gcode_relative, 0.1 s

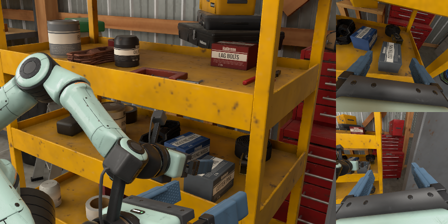R 3 -476 255, 99 -13 -7, -11 -96 24, 94. L 301 -277 131, 93 -4 -35, -5 -100 0, 94. Camera -340 -656 504, 78 53 -33, 57 -82 1

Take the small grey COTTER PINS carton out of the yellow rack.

T2 G91 G1 X3.1 Y-0.5 Z-3.8
